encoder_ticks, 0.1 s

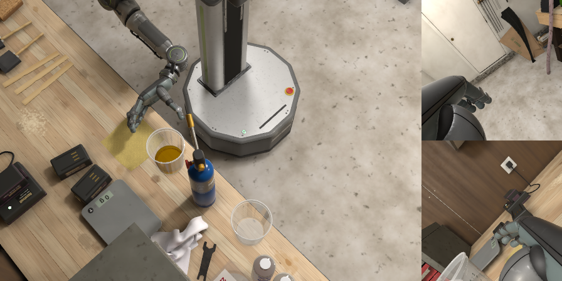R joints -51 23 134 114 69 2, 197 -600 101, 86 -50 -12, -50 -87 0, 114, tips 18 -25 141, 25 137 142, 5 137 142, -15 137 137, -32 131 117. L joints 21 136 124 119 -53 37, 445 408 526, 0 0 -100, -100 0 0, 114, tips 18 13 147, 25 -124 148, 5 -124 149, -15 -125 145, -33 -123 122. Torso joints 825. Camera 873 -933 1549, -32 26 -91, 69 73 -3
1472,2310,3575,3346,2830,2066,114,18,-25,141,25,137,142,5,137,142,-15,137,137,-32,131,117,2289,3594,3454,3402,1444,2464,114,18,13,147,25,-124,148,5,-124,149,-15,-125,145,-33,-123,122,825

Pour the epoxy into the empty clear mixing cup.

1500,2317,3562,3358,2838,2052,114,18,-25,140,25,137,141,5,137,142,-15,137,137,-33,134,114,2288,3596,3454,3402,1444,2463,114,18,13,147,25,-124,148,5,-124,149,-15,-125,145,-33,-123,122,825
